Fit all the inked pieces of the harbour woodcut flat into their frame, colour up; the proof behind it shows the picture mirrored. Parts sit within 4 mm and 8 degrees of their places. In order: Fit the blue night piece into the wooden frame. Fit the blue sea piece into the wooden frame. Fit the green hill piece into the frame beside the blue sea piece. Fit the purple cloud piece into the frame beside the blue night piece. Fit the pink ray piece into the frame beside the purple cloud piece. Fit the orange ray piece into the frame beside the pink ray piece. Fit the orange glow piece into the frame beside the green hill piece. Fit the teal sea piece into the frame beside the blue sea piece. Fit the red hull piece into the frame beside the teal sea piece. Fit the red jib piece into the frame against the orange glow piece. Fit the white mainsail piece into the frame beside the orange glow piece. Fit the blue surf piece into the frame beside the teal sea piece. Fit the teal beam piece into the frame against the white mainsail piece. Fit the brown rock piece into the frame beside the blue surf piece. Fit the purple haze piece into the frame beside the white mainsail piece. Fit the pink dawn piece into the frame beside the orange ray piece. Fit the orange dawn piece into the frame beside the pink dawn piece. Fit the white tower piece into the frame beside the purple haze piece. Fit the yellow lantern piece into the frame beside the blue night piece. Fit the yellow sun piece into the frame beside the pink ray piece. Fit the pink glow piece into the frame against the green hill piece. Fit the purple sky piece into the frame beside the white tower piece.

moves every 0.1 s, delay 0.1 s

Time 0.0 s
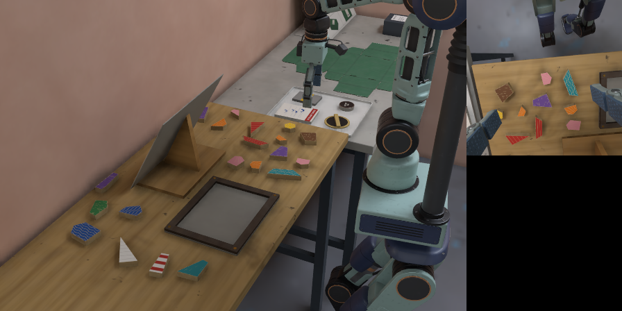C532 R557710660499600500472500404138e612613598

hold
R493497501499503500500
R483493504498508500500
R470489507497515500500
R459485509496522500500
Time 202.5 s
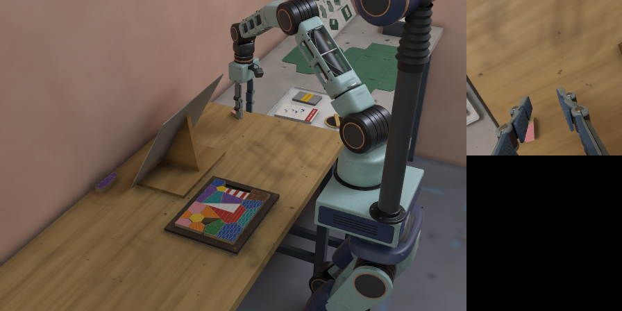C532 R506753723501600499436500423045e543644652

R488503544502512501500
R490504537502510501500
R492506527501507501500
R495507518501504501500
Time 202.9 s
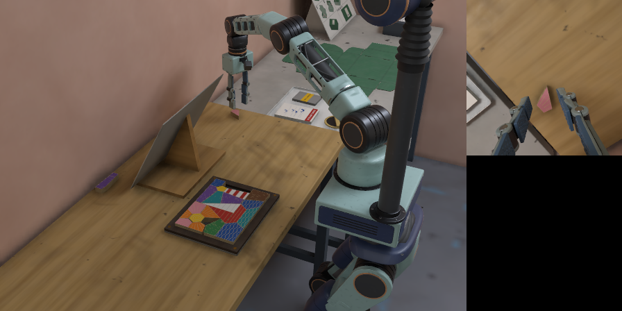C532 R501754741501600499423500436045e539664665

R497504508501502501500
R499501502
hold
hold
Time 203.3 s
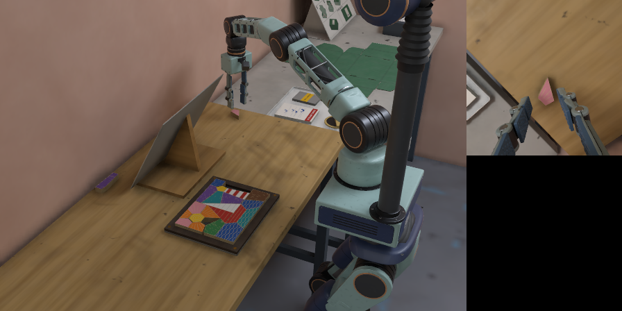C532 R500756744500600500422500438045e539671668

R499505502500500500497
R498511503
R498514502
R499512501
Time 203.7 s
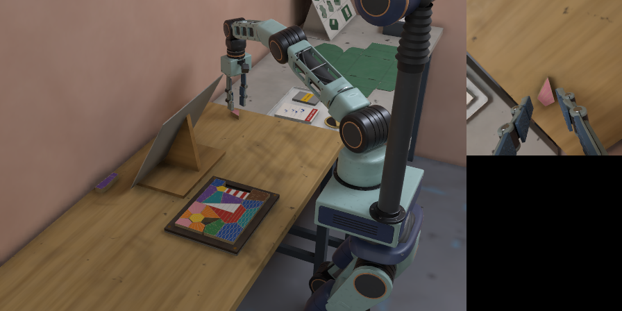C532 R499760745500600499421500438042e539674669

R500511500
R500510500
hold
hold
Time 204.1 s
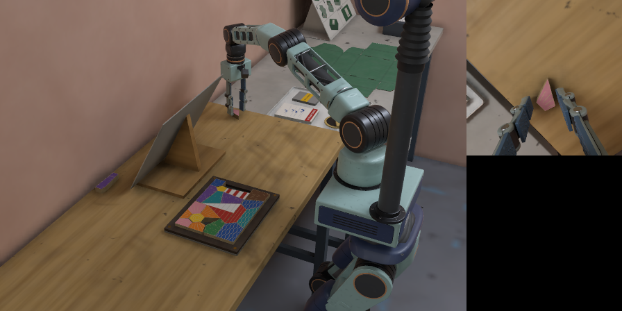C532 R499764745500600499421500438042e539675670

R500500500
hold
R500500500500500500480
hold
hold
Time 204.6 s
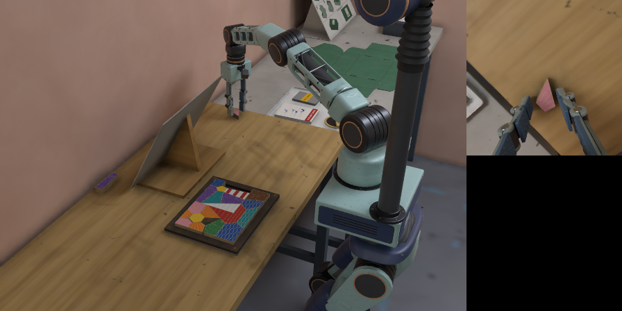C532 R499764745500600500422500438042e538675670

hold
hold
hold
R500498500501499500494
